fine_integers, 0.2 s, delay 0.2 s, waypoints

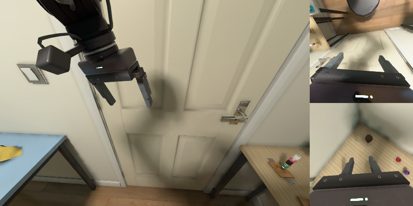R 279 -797 114, 26 -45 -86, -87 -50 0, 46. L 387 24 406, 13 -25 -96, 44 88 -17, 110. Base. Camera 142 -15 550, 84 -11 -53, -13 -99 0
27855,-79727,11360,24152,-13959,6740,4567,38743,2428,40618,6542,28674,-3302,11000,0,0,0

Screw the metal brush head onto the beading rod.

26433,-85587,8818,24958,-12679,7213,4567,38761,2366,40606,6543,28676,-3287,11000,18,-31,8
